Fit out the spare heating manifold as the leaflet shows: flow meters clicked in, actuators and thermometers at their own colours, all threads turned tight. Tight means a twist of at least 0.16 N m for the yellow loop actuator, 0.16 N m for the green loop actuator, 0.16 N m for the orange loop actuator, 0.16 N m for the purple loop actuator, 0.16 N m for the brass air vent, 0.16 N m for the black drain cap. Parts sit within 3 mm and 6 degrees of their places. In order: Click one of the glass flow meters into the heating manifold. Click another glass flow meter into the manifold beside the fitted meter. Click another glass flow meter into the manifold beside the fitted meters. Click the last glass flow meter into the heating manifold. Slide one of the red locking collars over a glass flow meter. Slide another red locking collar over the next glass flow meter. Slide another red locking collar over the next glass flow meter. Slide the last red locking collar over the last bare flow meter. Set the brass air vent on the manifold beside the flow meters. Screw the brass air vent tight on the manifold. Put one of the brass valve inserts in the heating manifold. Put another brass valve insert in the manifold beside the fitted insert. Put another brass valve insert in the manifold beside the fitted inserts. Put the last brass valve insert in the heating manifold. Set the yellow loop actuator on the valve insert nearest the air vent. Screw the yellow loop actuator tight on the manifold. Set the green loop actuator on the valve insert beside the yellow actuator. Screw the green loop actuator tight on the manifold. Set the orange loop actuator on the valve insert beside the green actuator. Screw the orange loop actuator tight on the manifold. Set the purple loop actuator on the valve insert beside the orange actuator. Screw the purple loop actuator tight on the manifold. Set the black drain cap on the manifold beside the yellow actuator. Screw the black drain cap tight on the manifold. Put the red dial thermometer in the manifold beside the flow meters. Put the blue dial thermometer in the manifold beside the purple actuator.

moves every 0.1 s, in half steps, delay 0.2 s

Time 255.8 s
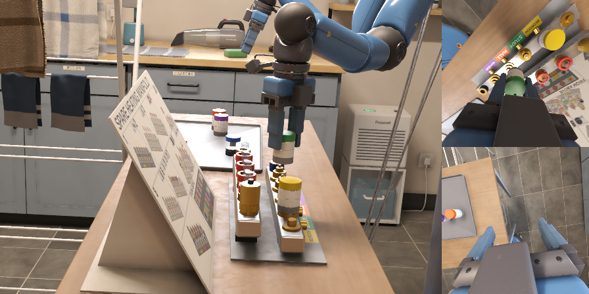C516 R524572795466594501502500600094e607562775 L535588557499600499423499436039e591543615

L499510486
L500504498498498500500
L500500500
hold
hold
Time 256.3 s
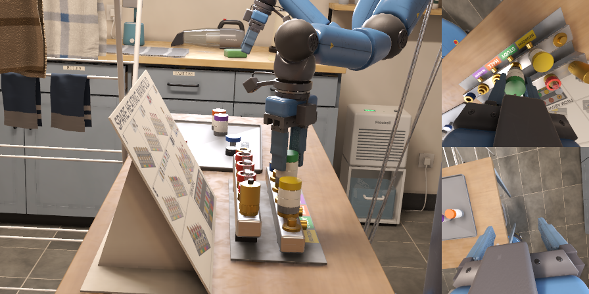C516 R524572795466594501502500600094e607562775 L536594549500600500429500429039e589538609

hold
hold
hold
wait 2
L500506500
L500514500
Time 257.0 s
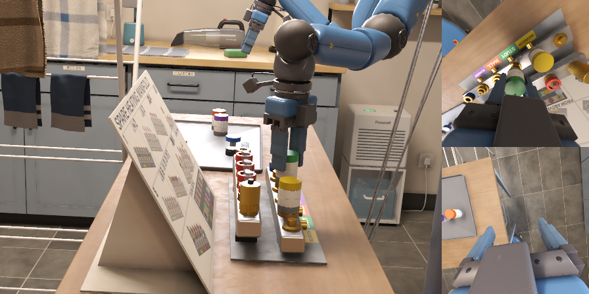C516 R524572795466594501502500600094e607562775 L536594549500600500429500429039e589538609

L502516500
L500516500500500502500
L500514500
L502510500
L500508500
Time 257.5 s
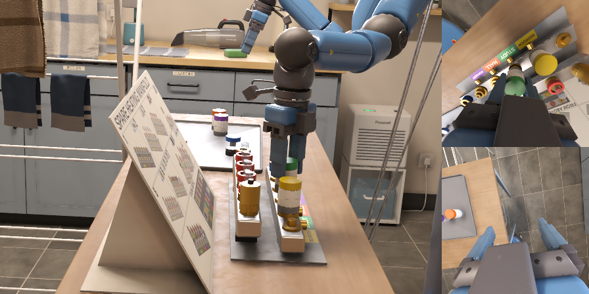C516 R524572795466594501502500600094e607562775 L536598549500600500429500429039e589538609

L500508500
L500506500
L500506500
hold
hold
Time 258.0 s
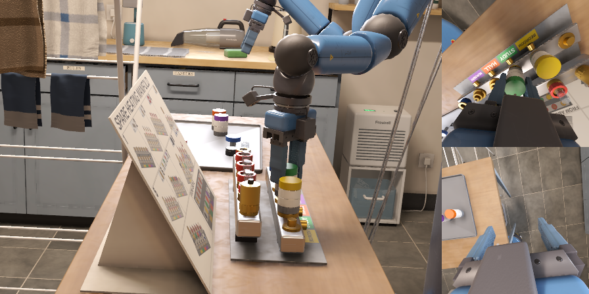C516 R524572795466594501502500600094e607562775 L536601548500600500429500429039e589538609

hold
L500500500500546500500
L500500500500592500500
L500500500500608500500
L500500500500610500500
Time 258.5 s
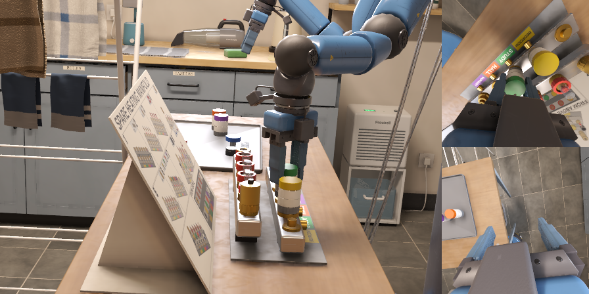C516 R524572795466594501502500600094e607562775 L536601548500600500414500448039e589538609

L500500500500610500500
L500500500500610500500
L500500500500610500500
L500500500500608498500
L500500500500608498500
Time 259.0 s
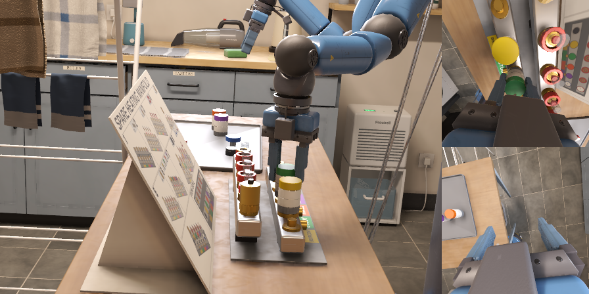C516 R524572795466594501502500600094e607562775 L536601548499600500412500548039e589538609

L500500500500610500500
L500500500500610500500
L500500500500610498500
L500500500500610500500
L500500500500610500500
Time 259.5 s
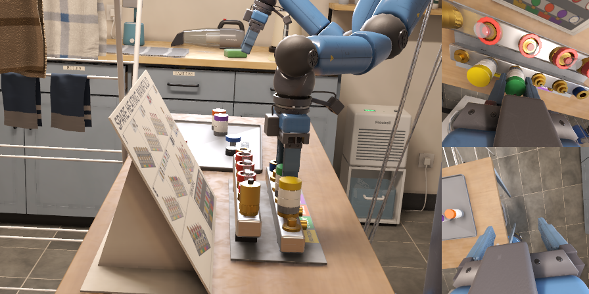C516 R524572795466594501502500600094e607562775 L536601549499600500497500600039e589538609

L500500500500608498500
L500500500500608500500
L500500500500610500500
L500500500500610500500
L500500500500610500500
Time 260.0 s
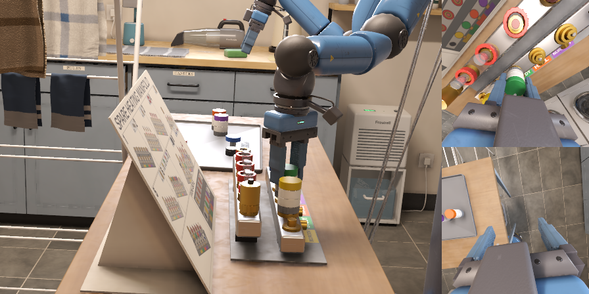C516 R524572795466594501502500600094e607562775 L536601549500600500584500554039e589538609

L500500500500602500500
L500500500500562500500
L500500500500522500500
hold
hold
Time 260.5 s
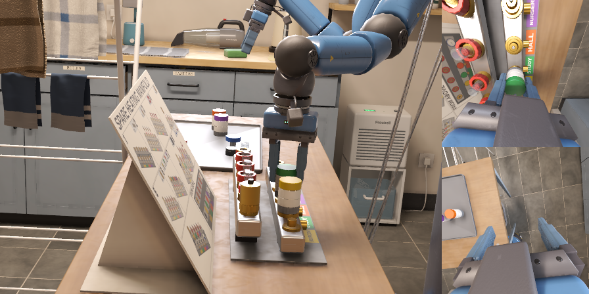C516 R524572795466594501502500600094e607562775 L536601549500600500597500477039e589538609

L500500500500500500510
hold
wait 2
L500500500500492500500
L500498500500454500500
L500498500500412500500
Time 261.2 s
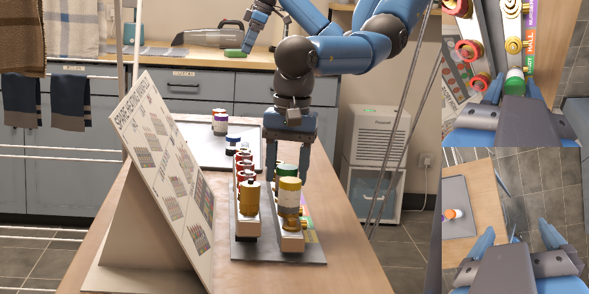C516 R524572795466594501502500600094e607562775 L536601549500600500597500476049e589538609

L500498500500394500500
L500500500500392500500
L500500500500390500500
L502500500500390500500
L502500500500392500500
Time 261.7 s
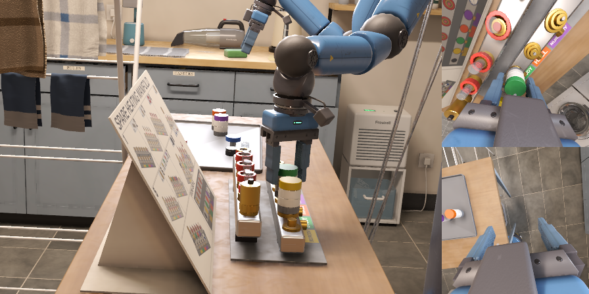C516 R524572795466594501502500600094e607562775 L536601549499600500587500550049e589537609

L500498500500392498500
L500498500500390498500
L500500500500390500500
L502500500500392500500
L500500500500392500500
